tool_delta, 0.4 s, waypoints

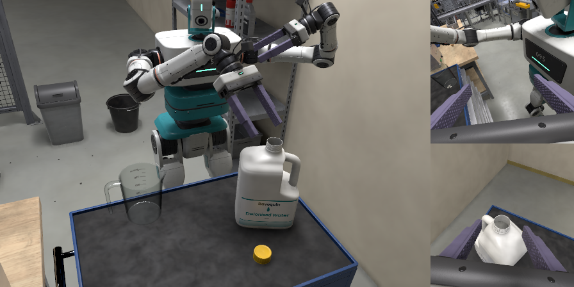R 152 496 818, 52 62 -59, -75 0 -66, 83. L 171 446 1233, -85 51 -9, -5 9 99, 128. Camera 791, 2 56 83, 100 -4 0

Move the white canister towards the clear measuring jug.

R501500551500501500500 L500500500
